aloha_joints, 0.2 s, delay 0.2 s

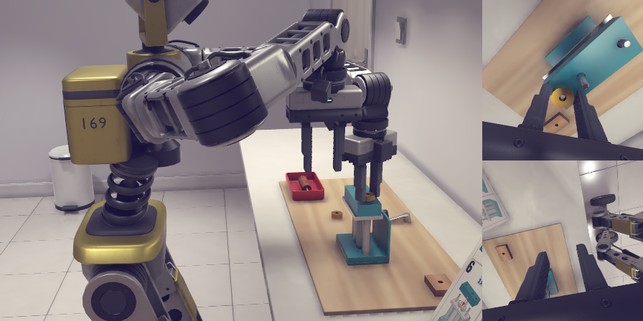R joints 120 70 -97 128 -69 100 -30, 317 -263 292, 0 0 -100, -100 1 0, 36. L joints 91 2 -95 76 92 -86 -163, 448 -54 160, 0 0 -100, 84 55 0, 31. Torso joints 432. Base. Camera 140 -1178 581, 5 96 -29, 100 -6 -3
[1.588, 0.043, -1.650, 1.333, 1.603, -1.502, -2.844, 0.28, 2.088, 1.222, -1.695, 2.230, -1.204, 1.751, -0.531, 0.33, 0.432, 0.000, 0.000, 0.000]

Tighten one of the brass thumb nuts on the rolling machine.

[1.589, 0.042, -1.658, 1.330, 1.607, -1.496, -2.413, 0.28, 2.084, 1.224, -1.697, 2.233, -1.209, 1.747, -0.531, 0.33, 0.434, 0.000, 0.000, 0.000]
